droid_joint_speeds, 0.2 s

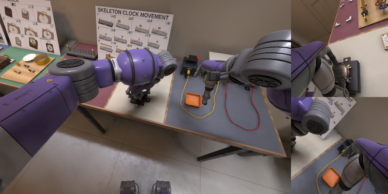R joints 67 60 -40 143 -134 96 -117, 411 -191 990, 0 0 -100, 100 0 0, 72, tips 15 -12 123, 15 106 124, 6 44 75, -10 40 66. L joints 94 2 -92 66 64 -115 168, 485 33 829, 0 -1 -100, 22 -98 1, 24, tips 17 -20 107, 17 -74 108, 6 -45 63, -11 -43 56. Torso joints 437. Base. Camera 155 0 1308, 56 0 -83, 0 -100 0

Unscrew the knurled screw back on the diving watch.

[0.00, 0.00, 0.00, 0.00, 0.00, 0.00, 0.00, 0.25, 0.000, 0.000, 0.000, 0.000, 0.000, 0.000, 0.000, 0.000, 0.000, 0.000, 0.000, 0.000, 0.06, 0.05, -0.11, 0.22, -0.10, 0.01, -0.22, 0.77, -0.005, 0.070, 0.020, -0.010, -0.075, 0.025, 0.000, 0.000, 0.000, 0.000, 0.000, 0.000, 0.000, 0.000, 0.000, 0.00]
